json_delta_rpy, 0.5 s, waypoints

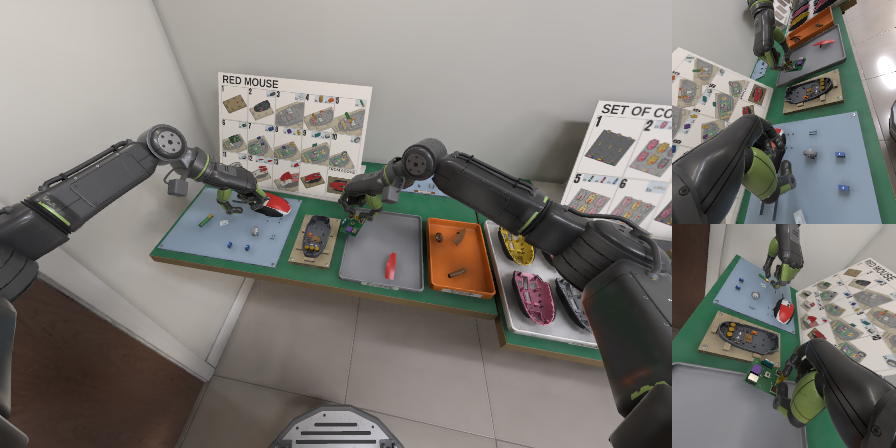R 554 -52 49, -3 7 -100, 52 85 5, 2, tips 18 34 106, 19 58 108, 6 45 62, -10 42 56, -22 42 51. L 561 214 59, 1 0 -100, -33 94 -1, 7, tips 17 -31 107, 18 -63 108, 6 -43 74, -10 -40 66, -21 -39 59. Base. Head 0 48. Camera 103 0 522, 67 0 -74, 0 -100 0

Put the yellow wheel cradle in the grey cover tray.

{"right": {"position": {"x": -1.9, "y": -47.5, "z": -11.4}, "rotation": {"roll": 0.8, "pitch": 0.0, "yaw": -10.3}, "grip": 0.00, "thumb": {"thumb_x": 0.0, "thumb_y": 3.4, "thumb_z": -2.4}, "index": {"index_x": 0.4, "index_y": -3.7, "index_z": -2.3}, "middle": {"middle_x": 0.0, "middle_y": -0.8, "middle_z": 0.5}, "ring": {"ring_x": -0.5, "ring_y": -0.5, "ring_z": 0.6}, "little": {"little_x": 0.4, "little_y": 0.0, "little_z": -0.1}}, "left": {"position": {"x": 0.2, "y": 0.7, "z": -0.4}, "rotation": {"roll": -0.1, "pitch": -0.1, "yaw": 0.1}, "thumb": {"thumb_x": 0.0, "thumb_y": 0.4, "thumb_z": -0.8}, "index": {"index_x": 0.0, "index_y": 0.1, "index_z": 0.5}, "middle": {"middle_x": -0.1, "middle_y": -0.1, "middle_z": -0.8}, "ring": {"ring_x": 0.8, "ring_y": 0.0, "ring_z": -0.4}, "little": {"little_x": 0.1, "little_y": -0.6, "little_z": -0.5}}, "base": {"forward": -0.2, "left": 0.6, "turn_left": 0.0}, "head": {"pan": -0.2, "tilt": -0.1}}
